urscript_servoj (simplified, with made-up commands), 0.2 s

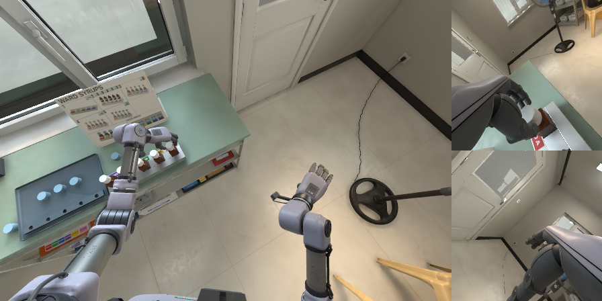R joints -26 7 135 139 58 -140, 390 -304 245, 37 -38 -85, 75 -42 52, 96, tips 15 -12 123, 26 105 124, 5 106 125, -16 106 122, -40 102 103. L joints 16 19 81 50 -78 -60, 518 318 132, 0 0 -100, -56 83 0, 38, tips 15 -20 124, 23 -73 125, 5 -73 126, -11 -41 64, -27 -38 58. Torso joints 609. Base. Camera 216 6 916, 36 4 -93, 10 -99 0
right: servoj([-0.4477, 0.1268, 2.3531, 2.4315, 1.0061, -2.4360])
right: rq_move(0)
right: set_thumb([0.015, -0.012, 0.123])
right: set_index([0.026, 0.105, 0.124])
right: set_middle([0.005, 0.106, 0.125])
right: set_ring([-0.016, 0.106, 0.122])
right: set_little([-0.040, 0.102, 0.103])
left: servoj([0.2863, 0.3301, 1.4077, 0.8794, -1.3676, -1.0539])
left: rq_move(155)
left: set_thumb([0.015, -0.020, 0.124])
left: set_index([0.023, -0.073, 0.125])
left: set_middle([0.005, -0.073, 0.126])
left: set_ring([-0.011, -0.041, 0.064])
left: set_little([-0.027, -0.038, 0.058])
set_torso([0.609])
set_base([0.000, 0.000, 0.0000])

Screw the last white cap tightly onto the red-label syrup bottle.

left: servoj([0.2860, 0.3289, 1.4051, 0.8786, -1.3664, -1.0555])
left: rq_move(154)
left: set_thumb([0.016, -0.020, 0.124])
left: set_index([0.022, -0.073, 0.125])
left: set_middle([0.005, -0.072, 0.126])
left: set_ring([-0.012, -0.040, 0.066])
left: set_little([-0.027, -0.038, 0.059])
